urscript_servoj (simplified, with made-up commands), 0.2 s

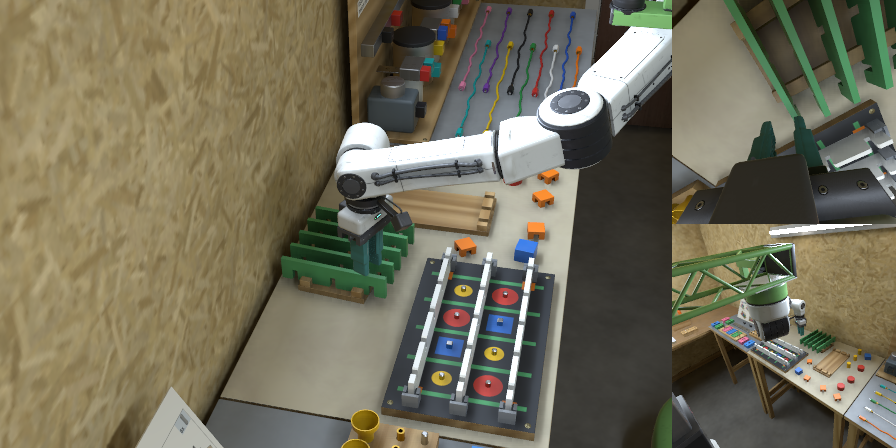R joints -69 77 99 63 -83 -76 27, 812 318 97, 0 0 -100, -38 -92 0, 26. Torso joints 552. Base. Camera 474 1520 1081, 25 -77 -59, -96 -28 -4
servoj([-1.2051, 1.3452, 1.7306, 1.0978, -1.4414, -1.3320, 0.4658])
rq_move(185)
set_torso([0.552])
set_base([0.000, 0.000, 0.0000])

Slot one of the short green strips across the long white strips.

servoj([-1.1500, 1.3258, 1.7093, 1.0317, -1.4308, -1.3322, 0.3109])
set_base([0.000, 0.000, -0.0001])
